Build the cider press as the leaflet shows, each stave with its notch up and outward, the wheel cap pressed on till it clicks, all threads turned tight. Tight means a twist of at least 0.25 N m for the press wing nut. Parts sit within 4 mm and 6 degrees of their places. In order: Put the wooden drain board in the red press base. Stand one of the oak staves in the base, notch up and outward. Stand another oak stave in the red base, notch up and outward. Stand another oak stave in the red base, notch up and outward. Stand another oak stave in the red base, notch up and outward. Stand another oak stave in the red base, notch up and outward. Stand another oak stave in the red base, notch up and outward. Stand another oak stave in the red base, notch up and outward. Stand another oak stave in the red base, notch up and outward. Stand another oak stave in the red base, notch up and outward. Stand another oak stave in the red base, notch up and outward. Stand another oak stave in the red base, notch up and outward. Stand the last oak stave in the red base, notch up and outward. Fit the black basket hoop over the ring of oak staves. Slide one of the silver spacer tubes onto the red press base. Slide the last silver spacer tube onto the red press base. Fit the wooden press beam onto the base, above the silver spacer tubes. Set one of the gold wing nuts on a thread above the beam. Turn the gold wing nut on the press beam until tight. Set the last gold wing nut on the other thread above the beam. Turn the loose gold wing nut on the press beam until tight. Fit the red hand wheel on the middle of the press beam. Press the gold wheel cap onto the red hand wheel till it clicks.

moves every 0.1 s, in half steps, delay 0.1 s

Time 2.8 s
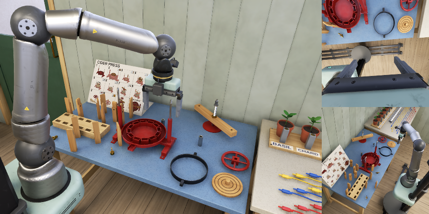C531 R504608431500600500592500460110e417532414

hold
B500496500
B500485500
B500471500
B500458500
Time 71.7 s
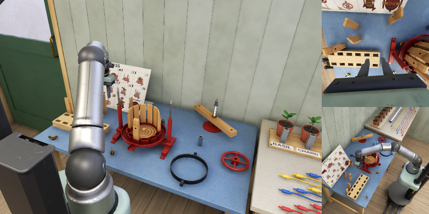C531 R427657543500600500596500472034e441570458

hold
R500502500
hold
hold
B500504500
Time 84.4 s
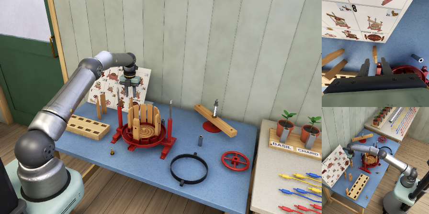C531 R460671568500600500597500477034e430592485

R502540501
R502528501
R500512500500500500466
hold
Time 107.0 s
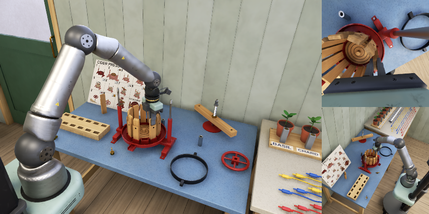C531 R494664494500600500559500419009e435551451

R500500500500500500513
hold
hold
hold
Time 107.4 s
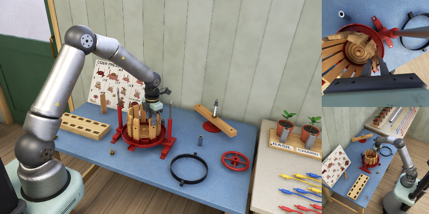C531 R494664494500600500559500419022e435551451

R500496500
R500476500
R497452501500500500512
R492428508
R483412519
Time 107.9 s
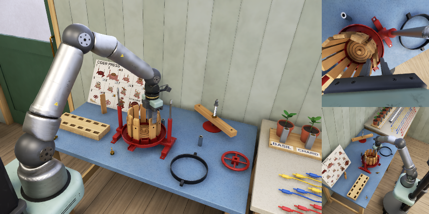C531 R494656494500600500559500419034e432548448

R461420542
R440438566
R427458582
R421472586
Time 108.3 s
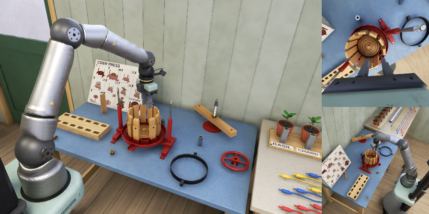C531 R483640505500600500559500419034e424545447

R420484588500498500500
R419492590
R419498590
R419502590
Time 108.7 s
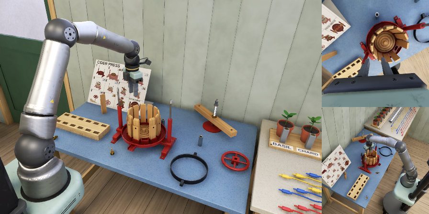C531 R463637527500600500560500420034e418548454

R419508590
R419514590
R420518588
R420520588e470552557
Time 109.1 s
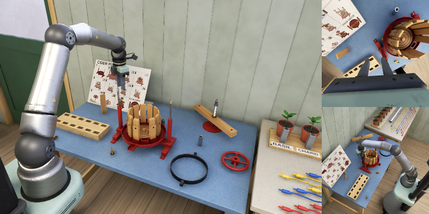C531 R445639547500600500560500420034e413557466

R420526588e469558559
R421532586500498500500
R426540584
R427550580
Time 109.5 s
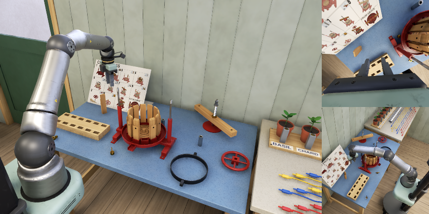C531 R429645563500600499560499420034e406572479

R436562571
R448568556
R470566535
R489556517
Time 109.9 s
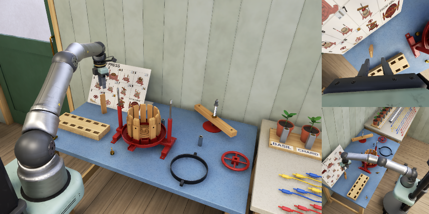C531 R416659577500600499560499420034e404591489

R498536506
R499518502
R500506500
hold
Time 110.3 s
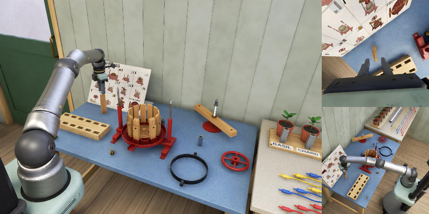C531 R415666579500600500560499420034e404593490

hold
R500518500
R500538500
R500546500
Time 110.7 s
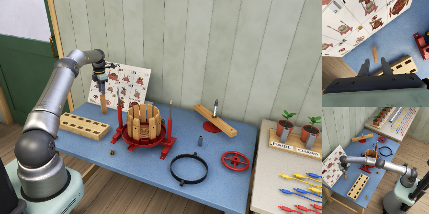C531 R415670579500600500560499420034e403594491

R498540499
R500526500502500501500
R500512500502500501466
hold
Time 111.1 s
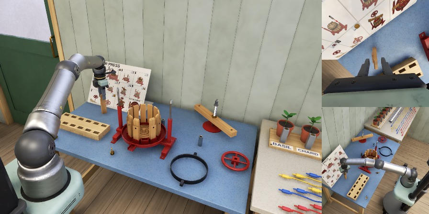C531 R415676579500600500560500420025e403596491

R500502500
hold
R500496500
R500476500
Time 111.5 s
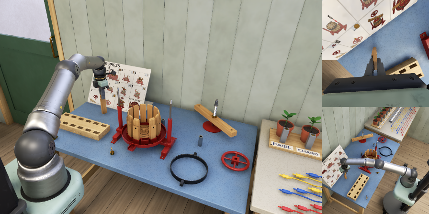C531 R415676579500600500560500420009e403596491

R503450499500498500500
R515422491500490500500
R529404482498480499500
R546398467500466500500
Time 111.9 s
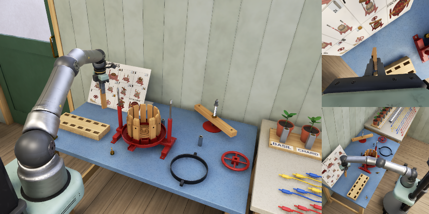C531 R419657576500600500569500428009e405588488

R559406457500454500500
R567414448500444500500
R574424442498440499500
R577432435498436499500
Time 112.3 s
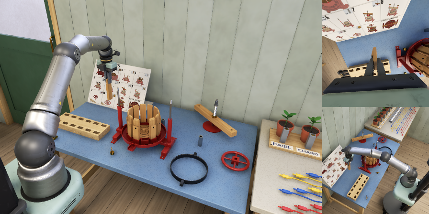C531 R433641566500600501591500458009e413571478

R577440430498432499500
R577444426500428500500
R576448421500426500500
R574456416498426499500
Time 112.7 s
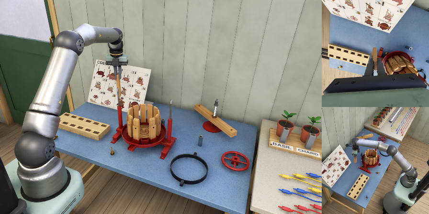C531 R450628549500600501599500512009e421557464

R571462413498426499500
R567468411498426499500
R565472408500424500500
R561480406500424500500e512464436
